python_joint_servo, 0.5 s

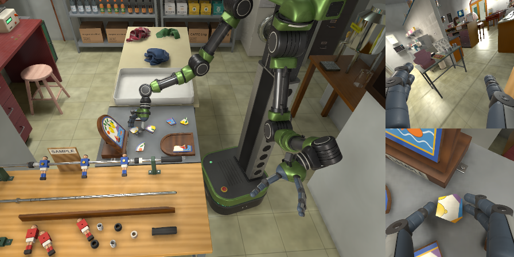R joints -4 27 52 47 -66 46, 714 -93 20, 56 10 -82, 31 -94 10, 53, tips 0 -36 145, 12 34 146, -12 35 147. L joints 78 20 110 66 -99 27, 387 738 417, 79 58 -18, 47 -77 -42, 126, tips 0 75 145, 12 -74 147, -12 -74 147. Torso joints 711. Base. Camera 769 1010 1082, -26 -67 -70, -95 32 4
right.servo_j([-0.072, 0.468, 0.907, 0.814, -1.152, 0.810])
right.gripper.move(0.053)
right.move_thumb(0.000, -0.036, 0.145)
right.move_index(0.012, 0.034, 0.146)
right.move_middle(-0.012, 0.035, 0.147)
left.servo_j([1.361, 0.352, 1.926, 1.155, -1.727, 0.475])
left.gripper.move(0.126)
left.move_thumb(0.000, 0.075, 0.145)
left.move_index(0.012, -0.074, 0.147)
left.move_middle(-0.012, -0.074, 0.147)
torso.move(0.711)
base.move(0.000, 0.000, 0.000)

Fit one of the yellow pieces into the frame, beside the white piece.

right.servo_j([-0.072, 0.469, 0.903, 0.813, -1.151, 0.810])
right.gripper.move(0.042)
right.move_thumb(0.000, -0.030, 0.146)
right.move_index(0.012, 0.028, 0.147)
right.move_middle(-0.012, 0.028, 0.147)
left.servo_j([1.360, 0.352, 1.926, 1.154, -1.726, 0.475])
